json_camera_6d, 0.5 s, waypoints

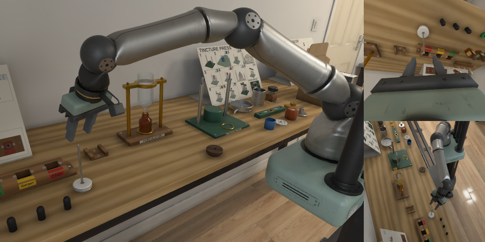R -255 27 693, -40 73 56, -51 33 -79, 43. Camera 1353, 6 -91 -42
{"arm": {"position": [-0.255, 0.027, 0.693], "rotation": [0.762, 0.603, -0.238, -0.511, 0.334, -0.792], "gripper": 0.043}}

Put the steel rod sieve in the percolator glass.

{"arm": {"position": [-0.256, 0.027, 0.694], "rotation": [0.762, 0.603, -0.238, -0.512, 0.333, -0.792], "gripper": 0.037}}
